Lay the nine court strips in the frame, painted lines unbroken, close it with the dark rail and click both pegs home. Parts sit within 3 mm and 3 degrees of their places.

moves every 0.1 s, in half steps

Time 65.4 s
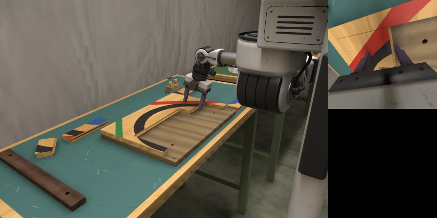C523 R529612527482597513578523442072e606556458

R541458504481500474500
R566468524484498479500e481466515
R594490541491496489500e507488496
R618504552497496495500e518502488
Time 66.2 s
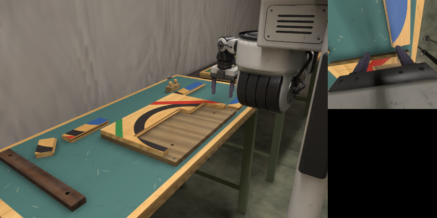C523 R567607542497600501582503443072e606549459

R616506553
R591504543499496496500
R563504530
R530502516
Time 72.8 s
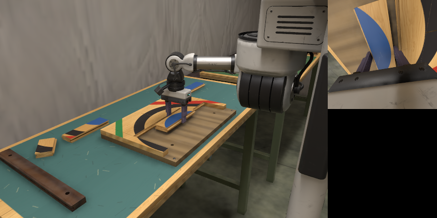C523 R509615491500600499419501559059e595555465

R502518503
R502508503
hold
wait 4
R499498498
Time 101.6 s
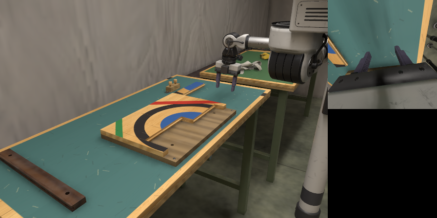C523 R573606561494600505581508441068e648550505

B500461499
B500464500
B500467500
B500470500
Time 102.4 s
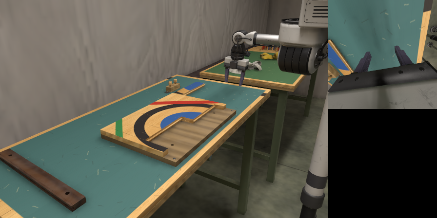C523 R587606580494600505580508441068e662550524

B501494500
hold
hold
hold
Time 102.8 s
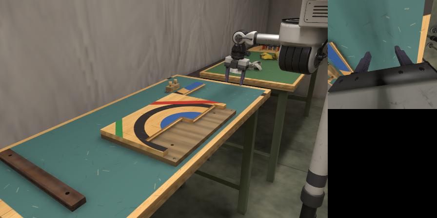C523 R587606582494600505580508441068e663550525

hold
R498486501497500495504
R491472501495500492500
R469474511495500492500
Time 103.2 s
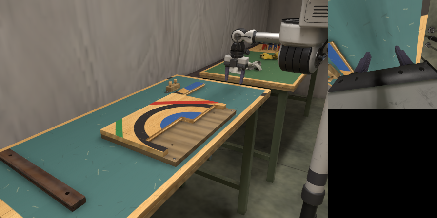C523 R587603582497600503581504441072e661548527

R441490520
R413500531498502497500
R393504537
R383504541
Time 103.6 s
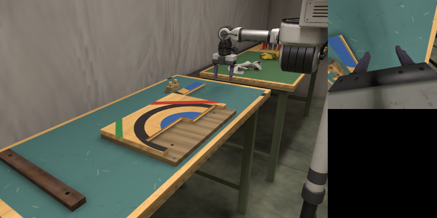C523 R571602587499600501580501440072e646546537

R383504541500502500500
R383504541
R383504541
R388508538500500500500
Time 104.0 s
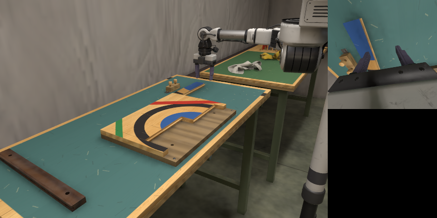C523 R548603596500600500580500439072e623545546

R402514533
R433526522
R466532513
R490524507
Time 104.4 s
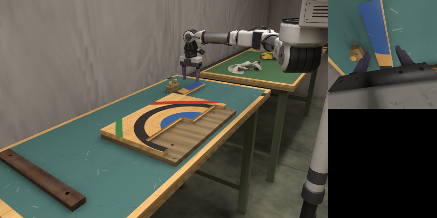C523 R533607600500600499580500439072e606547548

hold
hold
hold
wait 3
R501500502
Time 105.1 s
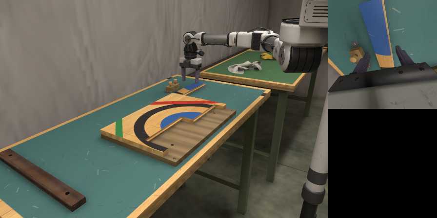C523 R533608601500600500580500439072e605548548

hold
hold
hold
R498518501499502498500
R498536501
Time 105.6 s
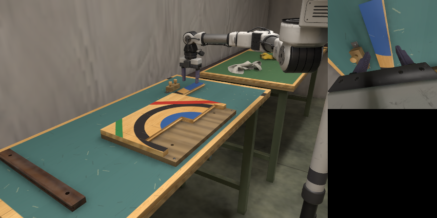C523 R533609601500600500579500439072e605548548

R499548498
R499546498
R500540500
R500534500
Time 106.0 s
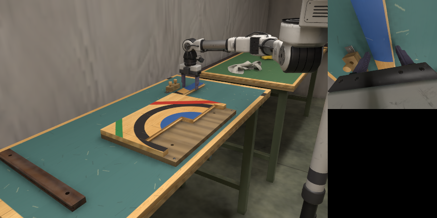C523 R533619601500600499579499439072e604553547

R500520500
hold
hold
hold
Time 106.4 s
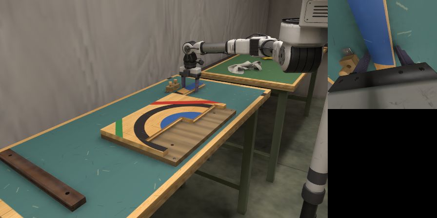C523 R533621601500600499579499439072e604554547

R500500500502500499460
R500500500502500499460
R500498500500500500460
hold
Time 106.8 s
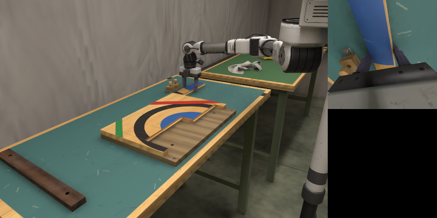C523 R533621601501600500579499439059e604554547

R500500500500500500460
R500500500500500500490
R500488500500500500490
R500468500500500500490
R500438500
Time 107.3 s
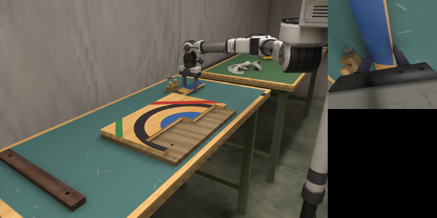C523 R533619601501600500579499439059e604552547

R499410496e506464501
R497412478
R495438448
R493470416
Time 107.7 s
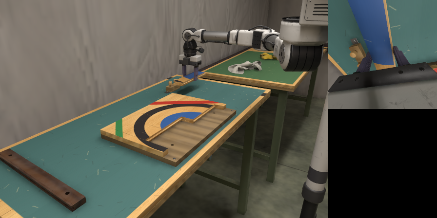C523 R532603596501600500579500439059e607546547

R487488389
R486498373
R486502366498498501500
R486502366
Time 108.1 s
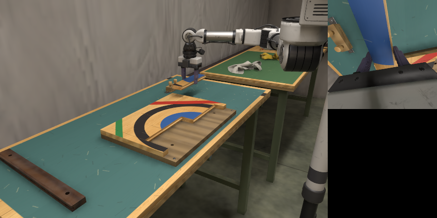C523 R530602573500600501579500439059e615545547

R486500366
R486500366
R486502366
R484502367
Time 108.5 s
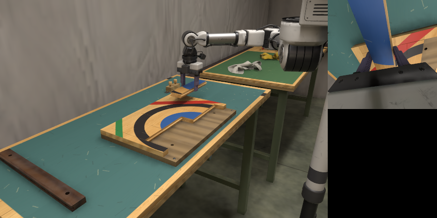C523 R527602546500600501580500439059e616545547

R484502367
R484500367
R486500366499498498500
R486500366e438506505
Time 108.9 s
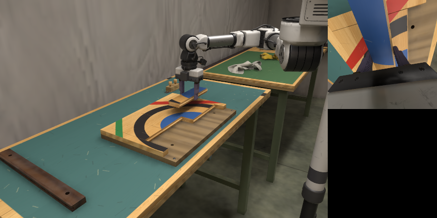C523 R524602519501600501580500440059e609545547

R484500367498498501500e425512499
R484500367e416508496
R484498367
R486502366
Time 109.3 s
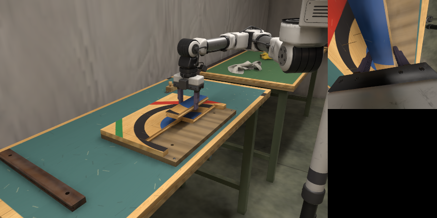C523 R521603493500600500580500440059e592546547

R485502368
R487504375
R488510383
R490520408500498500500
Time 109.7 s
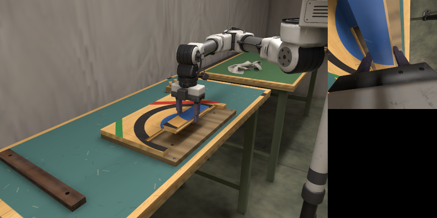C523 R518604467500600500580500440059e569545541

R493532445
R497530478
R499516496e499518498
R500504500
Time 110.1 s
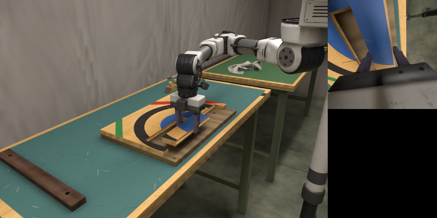C523 R517609460501600500581500441059e562548537

hold
hold
R496510501499500498500
R494522502
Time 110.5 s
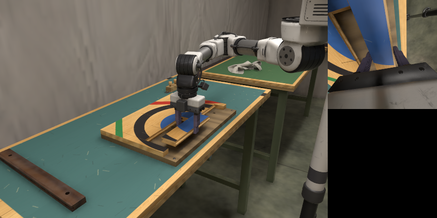C523 R517610460501600500581499441059e562549537

R493532500499502498500
R494530499
R495522496
R494512499
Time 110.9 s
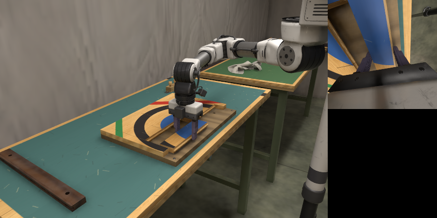C523 R516616460502600500580498440059e561552537

R489504505
R483500511
R475500516
R470500520
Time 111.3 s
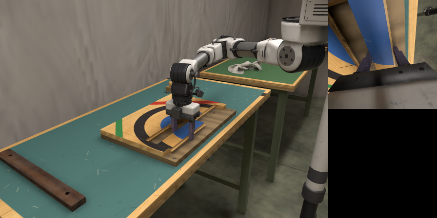C523 R513616462502600500580498441059e561552536

R468500521
R472500519
R482500512
hold
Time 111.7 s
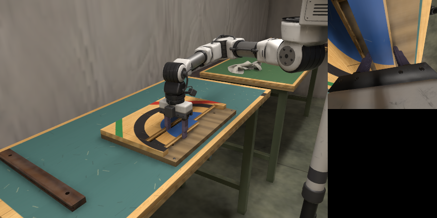C523 R507617465502600500580498440059e561552536

hold
hold
R500500500500500500510
R500500500500500500509
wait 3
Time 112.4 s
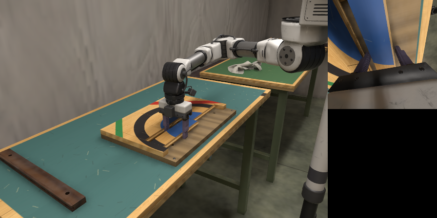C523 R507617465502600500580498440068e561552536

hold
R500498500502500503500
R500496500504500507500
R503494501510500515500
